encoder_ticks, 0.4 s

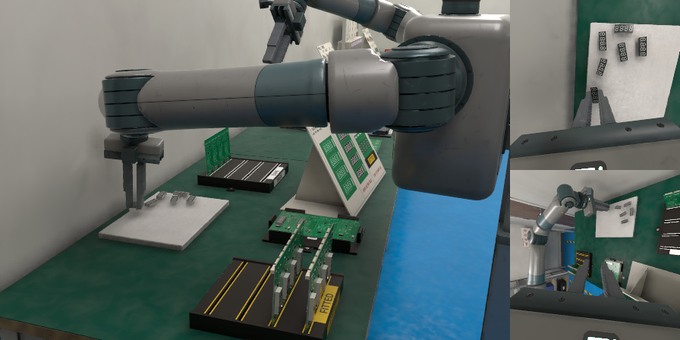R joints 104 64 -84 112 -47 71 48, 511 -200 367, -2 71 -71, 1 -71 -71, 30. L joints 85 18 -97 72 -96 74 168, 741 71 48, 12 -6 -99, -92 -38 -9, 15. Torso joints 665. Base. Camera -68 1005 516, 44 -85 -30, -89 -46 1
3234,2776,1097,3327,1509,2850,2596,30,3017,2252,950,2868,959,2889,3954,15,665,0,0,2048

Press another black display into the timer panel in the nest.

3233,2777,1096,3328,1508,2849,2595,30,3049,2309,947,3067,1002,2913,3637,0,667,0,0,2048
